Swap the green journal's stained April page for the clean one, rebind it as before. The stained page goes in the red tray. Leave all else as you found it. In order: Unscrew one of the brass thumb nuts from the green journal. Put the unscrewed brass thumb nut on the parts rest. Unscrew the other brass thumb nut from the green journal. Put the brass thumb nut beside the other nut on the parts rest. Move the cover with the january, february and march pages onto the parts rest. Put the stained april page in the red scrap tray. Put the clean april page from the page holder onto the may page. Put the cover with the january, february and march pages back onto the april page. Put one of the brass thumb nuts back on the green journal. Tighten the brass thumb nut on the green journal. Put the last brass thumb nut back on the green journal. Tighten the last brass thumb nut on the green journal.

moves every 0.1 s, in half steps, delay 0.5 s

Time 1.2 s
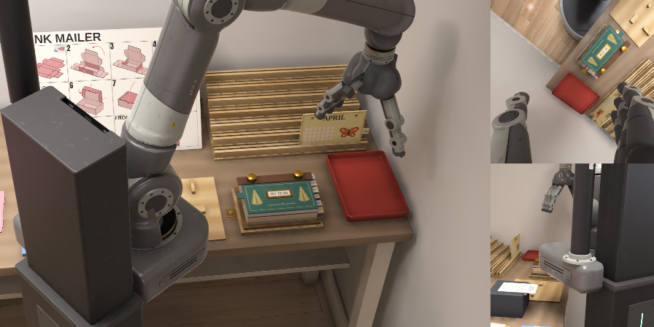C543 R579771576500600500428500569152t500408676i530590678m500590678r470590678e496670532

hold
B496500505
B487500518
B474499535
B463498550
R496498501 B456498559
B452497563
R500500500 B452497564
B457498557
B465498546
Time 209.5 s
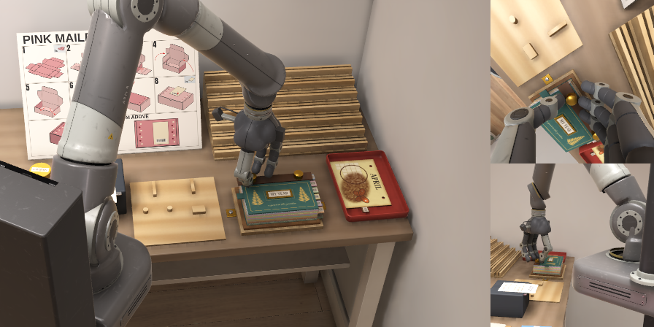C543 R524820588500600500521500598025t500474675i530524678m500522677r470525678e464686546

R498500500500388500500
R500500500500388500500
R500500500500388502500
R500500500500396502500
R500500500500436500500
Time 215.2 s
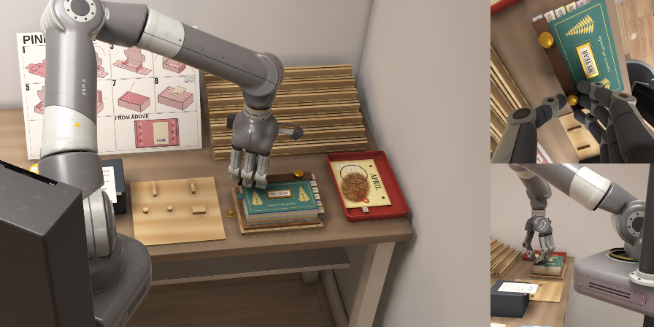C543 R524820588500600500492500400024t500476676i530518677m500524679r470516677e436710571

R500500500500386500500e539466466
R500500500500388500500
R499500498500388500500
R500500498500388500500
R500500498500388500500
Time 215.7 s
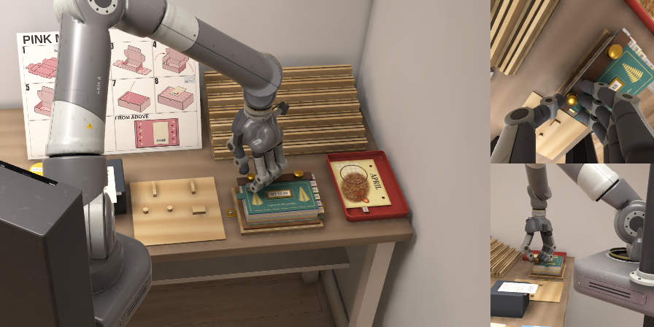C543 R524820588500600500584500446027t500474676i530524678m500524678r470524677e447696561

R500500500498388500500
R500500500498388500500e530488476
R500500500500388500500
R500500500500388500500
R500498500500388502500
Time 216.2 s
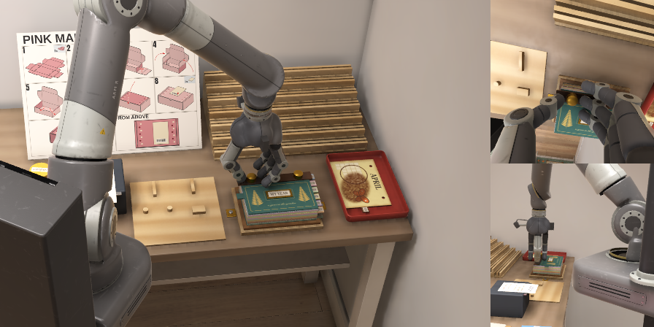C543 R524820588500600500587500550027t500474676i530524678m500524678r470524677e458688551

R500500500500388502500
R502500500500386500500e525494479
R500500500500386500500
R498500500500388500500
R500500498500388500500
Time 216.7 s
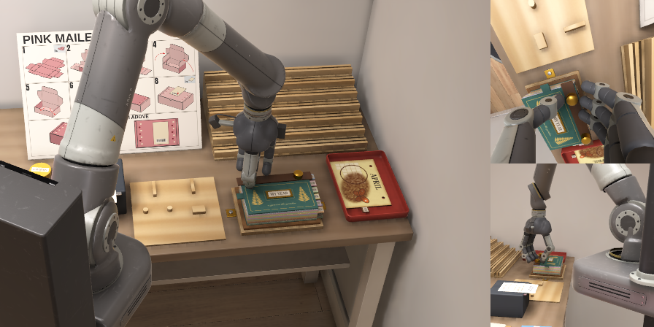C543 R524820588500600500496500600027t500474676i530524678m500524678r470524677e467684543

R500500500500388500500
R500500500500390500500
R502500500500422500500
R500500500500468502500
hold
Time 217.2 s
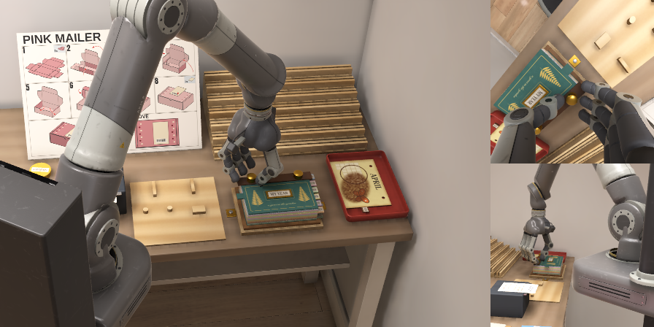C543 R524820588500600500409500542027t500474676i530524678m500524678r470524677e475683537

R500500500
Rt500501500i500499500m500499500
Rt500504500i500496500m500496500r500496500
hold
Rt500504500i500496500m500496500
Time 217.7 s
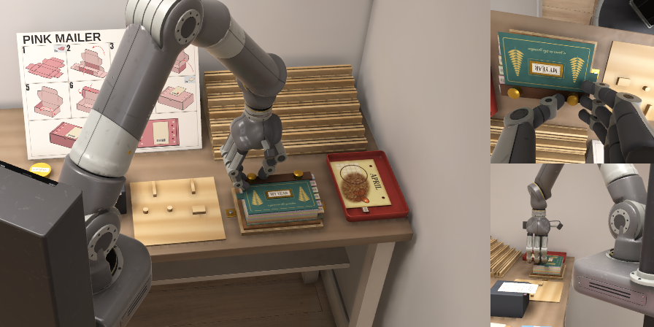C543 R524820588500600500403500475027t500474676i530524678m500524678r470524677e479683533

Rt500504500i500496500m500496500r500496500
Rt500504500i500496500m500501500
Rt500501500i500501500m500499500r500501500
R500500500t500503499i500500499m500497499r500501500
R500500500500502500500t500506497i500499499m500495498r500499499
R500500500500534500500t500507497m500495498e485500511
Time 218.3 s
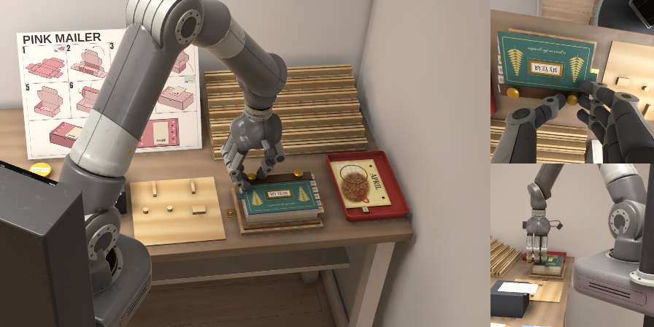C543 R524820588500600500403500476020t500477676i530520678m500521678r470520677e479683533

R500500500500580500500t500507497i500497499m500494498r500497499
R498500501500604500500i500498500
R498500500500610500500t500506498
R498500500500610500500
R498500501500610500500
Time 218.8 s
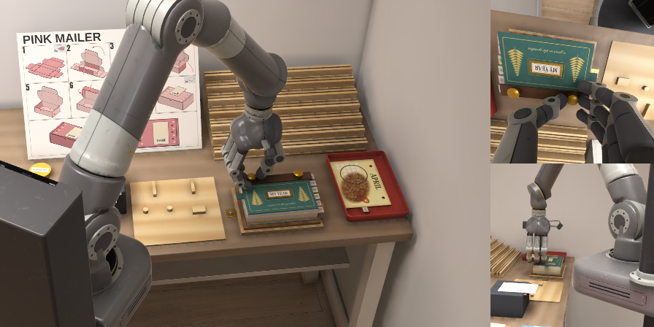C543 R524820588500600500402500480018t500480675i530518677m500521678r470519677e478683534

R500500502500612500500e467506527
R500500502500614500500
R500500502500616500500
R500500500500616500500
R500500500500618500500
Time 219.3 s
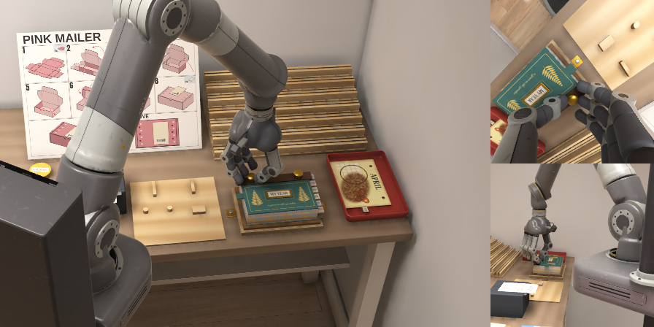C543 R524820588500600500430500571017t500480675i530516677m500520678r470517676e471684540

R500500502498616500500e461516534
R500500502500616500500
R502500500500616500500
R502500500500616500500e459526536
R502500500500616500500
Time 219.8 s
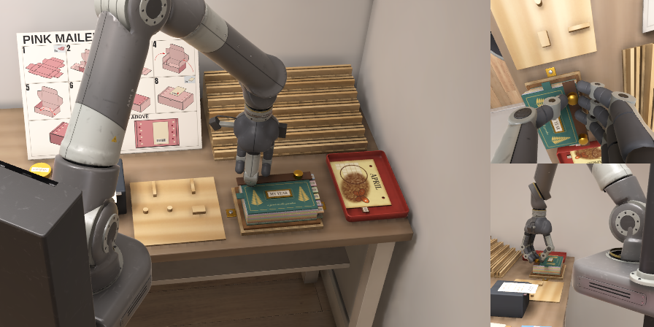C543 R524820588500600500533500594017t500480675i530516677m500520678r470517676e462686547

R500500500500616500500
R500500498500616500500m500494498
R500500500498616500500r500499500
R500502500498616500500e455550545
R500502498500616500500
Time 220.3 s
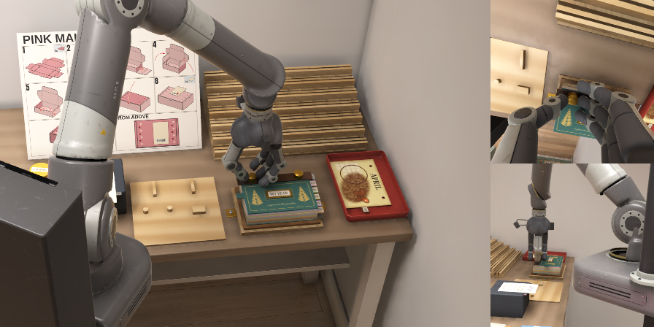C543 R524820588500600500599500511017t500480675i530516677m500520678r470517676e451692557

R500500498500616500500t500505499i500499500m500493498
R500500498500616500500
R500502500500616500500
R500502500500594500500t500506498e470558530
R500500500498546500500m500493498r500499500
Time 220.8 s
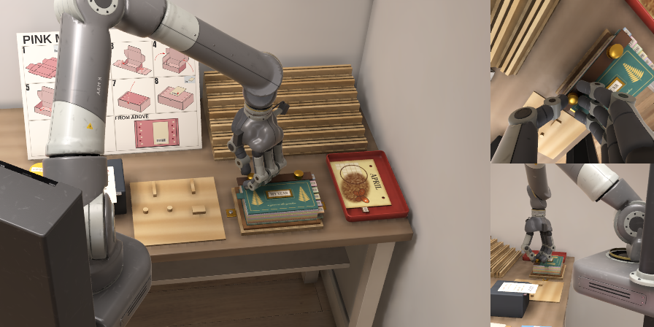C543 R524820589500600500553500415016t500481675i530516677m500521678r470516676e440704568

R500500500498512500500
R500502498i500499500
Rm500492498
R499500498500496500500t500503499m500496499
R500500498500490500500t500501500i500501500m500499500
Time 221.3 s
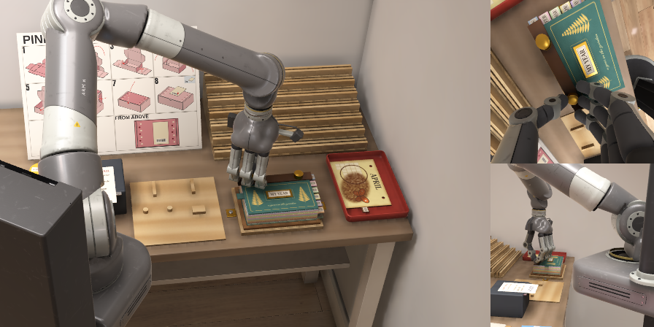C543 R524820588500600500459500409016t500481675i530515677m500520678r470516676e432718576

R500502500500484500500t500499500i500502500m500502500r500502500
R500502500500478500500t500498500i500504500m500503500r500503500
R499500498500458502500t500496500i500505500m500504500r500505500
R499500498500422502500
R500500500500396500500t500497500m500501500
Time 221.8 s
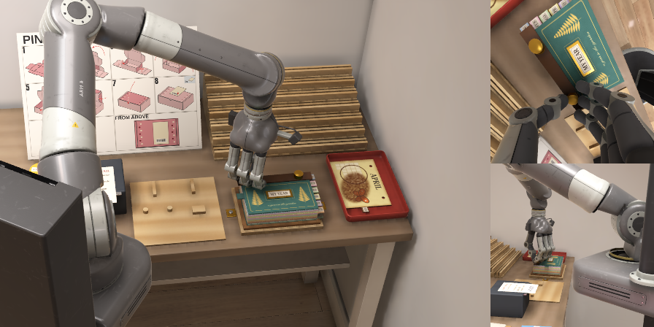C543 R524820588500600500459500409017t500480675i530514677m500520678r470515676e432717575

R500498500500388500500i500502500r500502500
R500498500500388500500t500498500i500503501r500503501
R502498500500386500500i500503501r500503501e537454465
R500500500500388500500i500503501r500503501
R500500500500388500500r500502501
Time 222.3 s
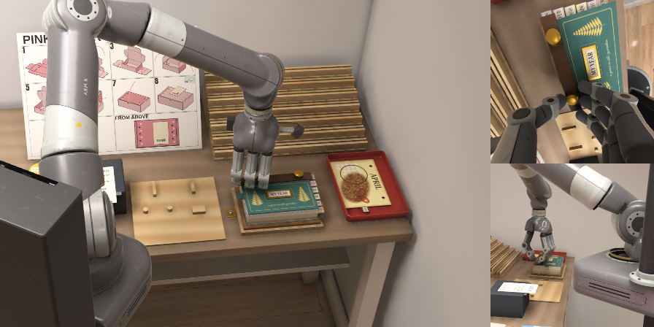C543 R524821588500600500507500400025t500476675i530520677m500525678r470519676e437708570

R500500500502388500500
R501500506502386500500t500499500m500497499
R499502512502384500500e536476469
R498504518502384500500t500499501m500497499r500505502
R493506521503384503500r500512505
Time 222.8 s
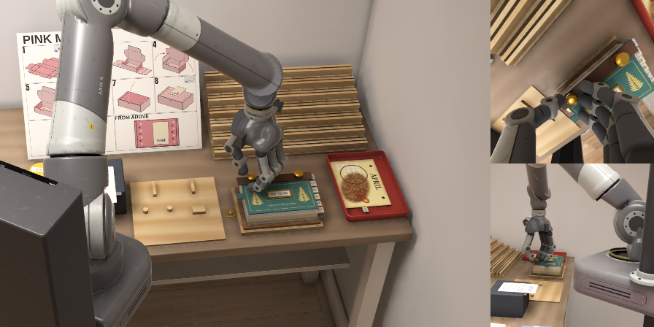C543 R524820588500600499591500459029t500474675i530523678m500527679r470523677e448695560

R499506506501384502500
R501500496502386500500m500501500r500502500
R499500498502386500500
R500500500500386500500
R502500499500388500500e528494478
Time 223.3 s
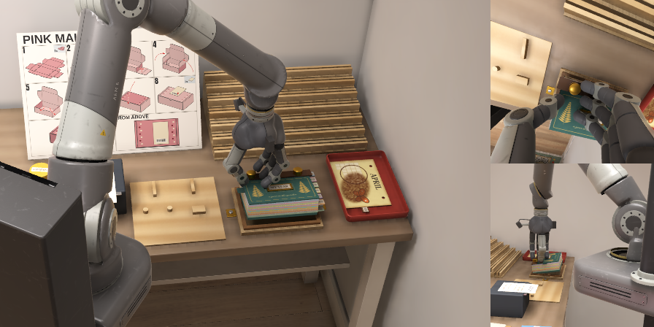C543 R524820588500600499579500562027t500473676i530524678m500524678r470521677e459688551

R502500499500388500500
R498500500500388500500
R500500500500388500500
R500500500500388500500
R500500500500386500500i500501500e524498483
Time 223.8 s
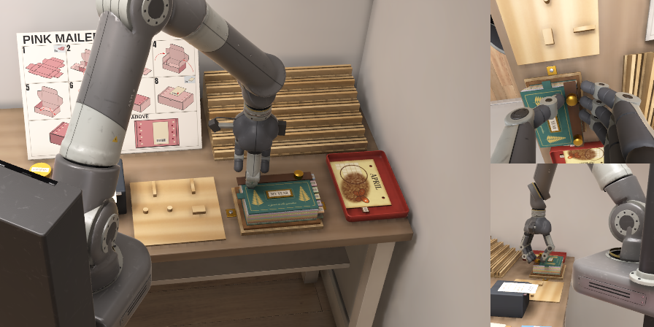C543 R524820588500600500480500598028t500473676i530524678m500524678r470525678e468684542

R500500502500386500500
R500500510500408500500t500501499
R500504516502452500500
Rt500502499
Ri500497501
